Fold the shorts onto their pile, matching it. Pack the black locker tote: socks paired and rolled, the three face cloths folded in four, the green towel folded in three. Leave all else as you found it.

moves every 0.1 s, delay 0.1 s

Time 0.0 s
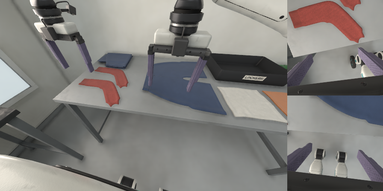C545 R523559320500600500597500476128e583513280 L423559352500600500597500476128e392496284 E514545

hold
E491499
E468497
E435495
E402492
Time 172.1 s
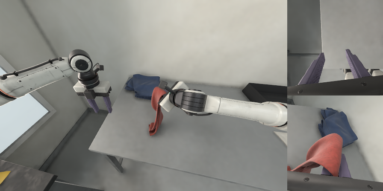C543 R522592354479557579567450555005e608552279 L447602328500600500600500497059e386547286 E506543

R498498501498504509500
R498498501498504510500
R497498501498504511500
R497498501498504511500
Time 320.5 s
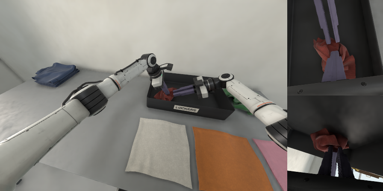C543 R549605367415550518489517402014e602563280 L538606369550586510485520403000e457556304 E506543

hold
hold
hold
hold
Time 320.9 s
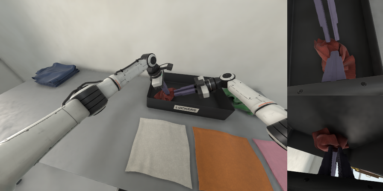C543 R549604367415550518489517402014e602563280 L538606369550586510485520403000e457556304 E506543

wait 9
L502499500
L504498499
L505495499
L506494499
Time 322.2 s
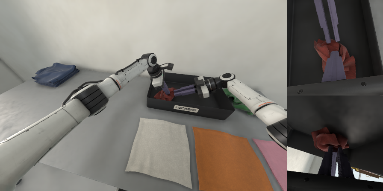C543 R549605367415550518489517402014e602563280 L539606369550586510485520403000e458556304 E506543

L506492499
L504492499
L501490499
L500489499
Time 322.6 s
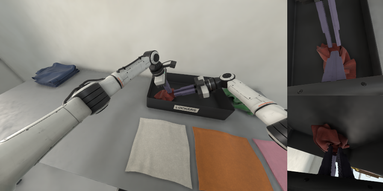C543 R549605367415550518489517402014e602563280 L542602368550586510485520403000e460554304 E506543

L499487499
L499485499
L498484499
L497484498500500500514
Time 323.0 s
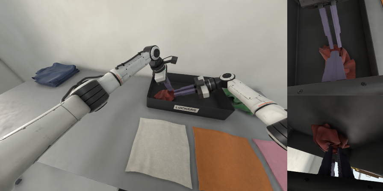C543 R549604367415550518489517402014e602563280 L541596368550586510485521403000e459551305 E506543

L495483497500500501507
L493481496500500502514
L490480494500500503500
L487479492500500504526
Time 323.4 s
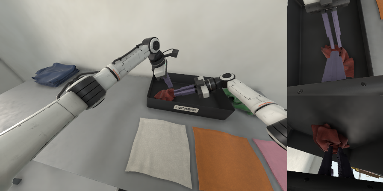C543 R549605367415550518489517402014e602563280 L539588366549587511485521403000e456548306 E506543

L484479492500500505500
L484480492500500505536
L485482492500500505500
L487485493500500505517
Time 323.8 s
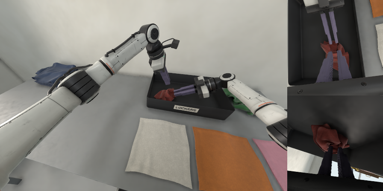C543 R549604367415550518489517402014e602563280 L533579363543589511484520403023e452545307 E506543

L489489495500500504500
L493493496500500503500
L497497498
hold
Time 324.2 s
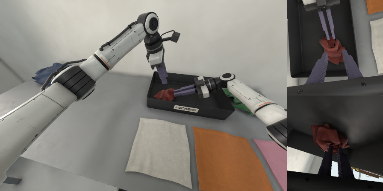C543 R549604367415550518489517402014e602563280 L528574360538592512483520403040e451542308 E506543

hold
hold
R504501500499500499504
R507501501498501497512
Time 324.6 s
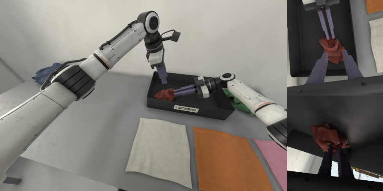C543 R550605367415550518489517402014e602563280 L528574360537592512483519403040e451542308 E506543

R510502502496502495500
R514503503495503494520
R516504504494504492500
R515505504493505492506
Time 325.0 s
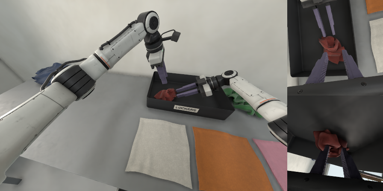C543 R555606368421559518486511402034e602560281 L528574360537592512483519403040e451542307 E506543

R512505504494504492500
R510506504495503492504
R507507504496503493500
R505509504496503493503
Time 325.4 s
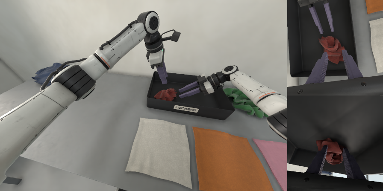C543 R560609370430569517481505402044e599556284 L528574360537592512483519403040e451542307 E506543

R503512504496502493500
R502512504496502494500
R503512503497502494500
R503512502498502494500
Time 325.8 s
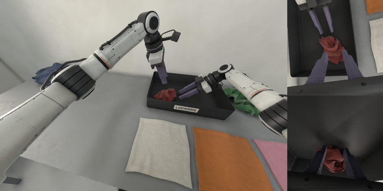C543 R561614371437577515479501402047e594555287 L528574360537592512483519403040e451542307 E506543

R501509502498501496500
R501506502499501498503
R499503501
R498501500500500499500
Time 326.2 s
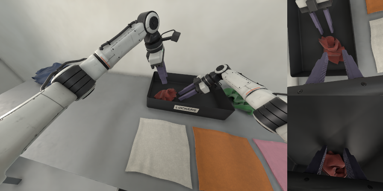C543 R561617372440579514477500403047e593555288 L528574360537592512483519403040e451542307 E506543

R495500501
R492500501
R491500500
R491500500
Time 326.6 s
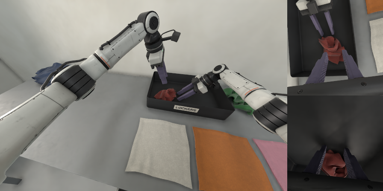C543 R559617372441580514477500403050e592555288 L528574360537592512483519403040e451542307 E506543

R490500501
R489500501500500500497
R489500501
R490500501
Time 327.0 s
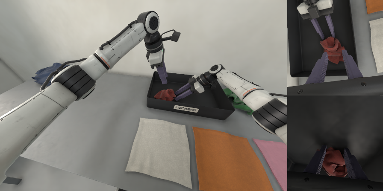C543 R554617372441580514477500403050e592556288 L528574360537592512483519403040e451542307 E506543

R491500500500500501505
R492500500500500500509
R495500500500500500500
R497499500e502497500
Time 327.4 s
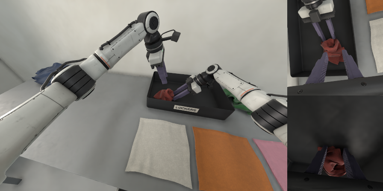C543 R551617372441580514477500403045e592556288 L528574360537592512483519403040e451542307 E506543

R500497499 Le497498500
R503494498
R506491497
R508489497
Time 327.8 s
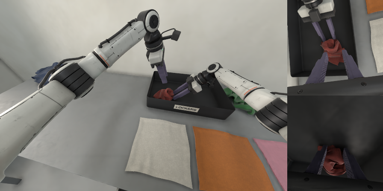C543 R552614372441579514477500403046e594554287 L528573360537592512483519403040e450540308 E506543

R509488497
R508488497
R507491498
R505494498
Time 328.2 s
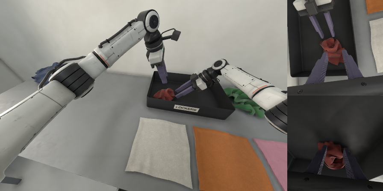C543 R555609371441579514477500403046e598552286 L528573360537592512483519403040e450540308 E506543

L500500500
hold
hold
hold
R501494499 L499500498
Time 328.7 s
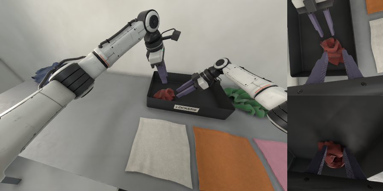C543 R556608370441579514477500403046e598552286 L528573360537592512483519403040e450540308 E506543

R502487498501500499503 L497501496500500501500
R504479497503498497500 L493501493500500502500
R505473495504496497500 L491502489499500503503
R506470493505494496500 L489503486499500503500
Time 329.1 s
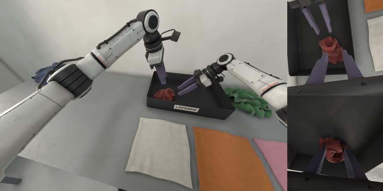C543 R557600369443581515480505402049e602548284 L525574357535593511482518403040e448542308 E506543

R507470492507492495500e514483492 L488503484499500504505
R506476492509489494500 L486503482499500504500
R504482492509486494500 L485504480498500505500
R502489490508485494503 L483505478498500505500
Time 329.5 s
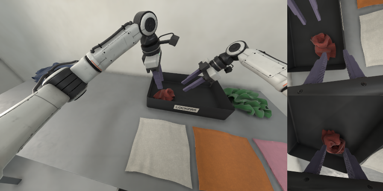C543 R560589365448583517497518402049e608543281 L519576349529595510482516403045e442545308 E506543

R501494487508485494500 L483505477499500505505
R501496484508485494500 L483506477499500506500e483496500
R500497481507485494500 L484506477498500506500e481488500
R498497478507485493500 L484505477498500505500e483486500
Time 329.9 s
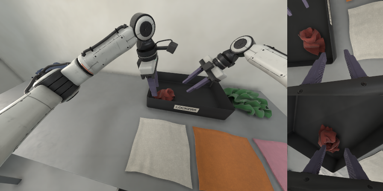C543 R560587360451586516519528406052e611542278 L513578340522597510481514403050e436545308 E506543

R498497475506484493503 L484505477498500505504e483488499
R498497473506484493500 L486506478498500505500e487487499
R497498472505484493500 L488506479498500505500e489490499
R496498470505484493500 L490505481498500504500e492495499
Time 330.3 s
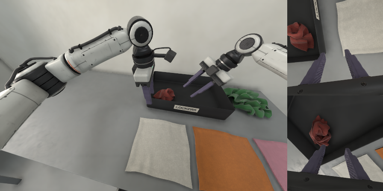C543 R559586348457589515544535417055e617541272 L507581330515599508480511403054e429540308 E506543

R496499469505484493500 L491506483498500503500e494500500
R496499470504484493500 L494506485498500502500e496501499
R496499471504484493503 L495507485498500502503e495498499
R495499472504483494500 L495508486499500502500e495497499
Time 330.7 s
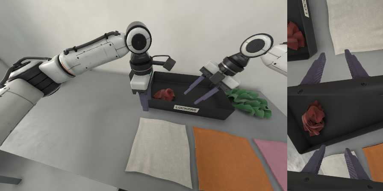C543 R558585333465593512569534436055e623540265 L503584322510599505480507402054e425538307 E506543

R495499473503483494500 L495507486499500502500
R496499475503483494500 L495507485499500502500
R495499477503483494500 L495509485499501502500
R495501479503483494500 L496510486499501502500
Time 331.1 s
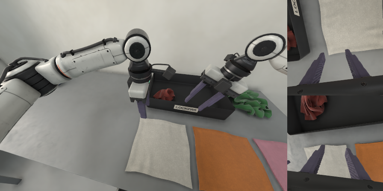C543 R556585323471595510584531455058e624539263 L501586316508600505480506402057e424538307 E506543

R495502481503483494500 L496510486498500502500
R495504481502483494500 L496510486498500502500
R494505480502483494500 L495510486499500502500
R494507480502483494500e500498501 L496510487499500502500
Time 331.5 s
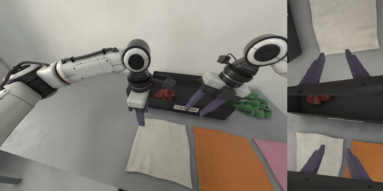C543 R553586313478597507596523484058e624539263 L499591309505600503479503402057e423541306 E506543

R494509480502483494500e499498502 L496511487499500502500
R493510480501483494500e499500503 L497511488
R493511481500483495500e497501505 L497511489499500501503
R493511482500482495500 L497511490499500501500
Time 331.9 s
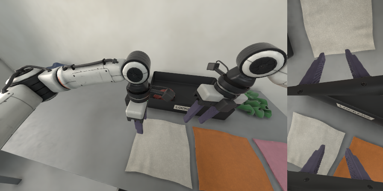C543 R550590305486599505598514510058e624539264 L497596304502600501479502402057e422544306 E506543

R493512482501482495500 L497511491499500501500
R493513482500483495500 L497510492499500501500
R493514483500483495503 L498510492
R494514485500482495500 L499511494500500501500
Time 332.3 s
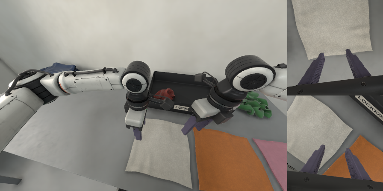C543 R547596297492600503593506537058e621540267 L496601300501600500479501402060e422546306 E506543

R495514486500482496500 L499511495
R495514487499483497500 L499510496
R495514489499483497500 L499509498
R495513492500482497500 L500509500
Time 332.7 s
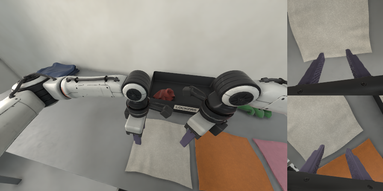C543 R545602292497600501582502558061e619542269 L496605298500600500479501402060e422548306 E506543

R497513493500482498500 L500510500
R498513495499482499500 L500510500
R499512497500483499500 L500510500
R499511499500483499500 L500510500
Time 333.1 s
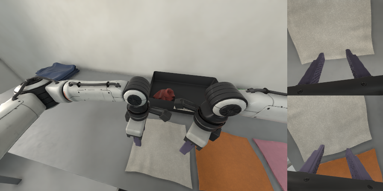C543 R544608289500600500562500578061e617545271 L496610298500600500479501402060e421551305 E506543

R500511500500483500500e499501500 L500510500
R500512500500483500500 L500510500
R500512500500483500500 L500509500
R500511500500485500500 L500508500
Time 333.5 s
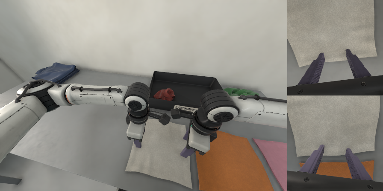C543 R544613289500600500536500593061e617547272 L496614298500600500479500402060e421554305 E506543

R500511500500487500500 L500508500
R500510500500491500500 L500508500
R500508500500494500500 L500507500
R500506500 L500505501
